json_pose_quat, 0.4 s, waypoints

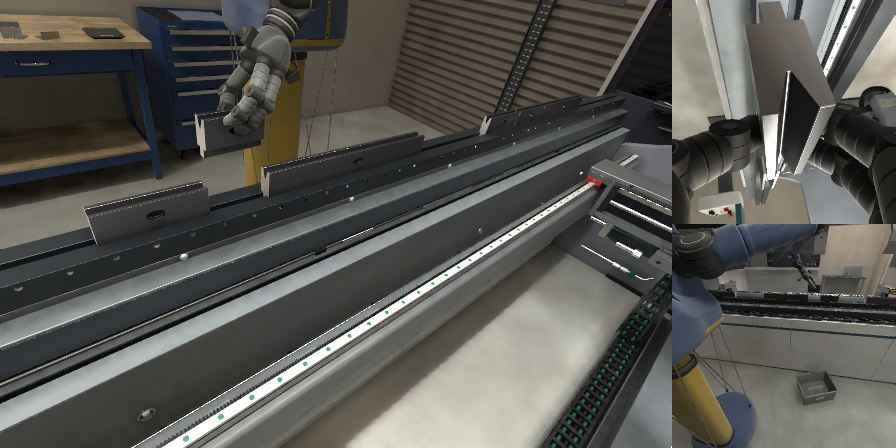R 866 -705 1161, 22 -63 -74, 97 7 22, 20, tips 0 -22 176, 15 16 177, -15 26 177. Camera 1450 -978 1421, -57 57 -60, 62 77 14
{"arm": {"position": [0.866, -0.705, 1.161], "rotation": [0.321, 0.664, 0.657, -0.156], "gripper": 0.020, "thumb": [0.000, -0.022, 0.176], "index": [0.015, 0.016, 0.177], "middle": [-0.015, 0.026, 0.177]}}

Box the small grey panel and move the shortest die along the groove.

{"arm": {"position": [0.846, -0.608, 1.166], "rotation": [0.343, 0.502, 0.789, -0.082], "gripper": 0.005, "thumb": [0.000, 0.004, 0.164], "index": [0.015, -0.002, 0.169], "middle": [-0.015, 0.005, 0.170]}}
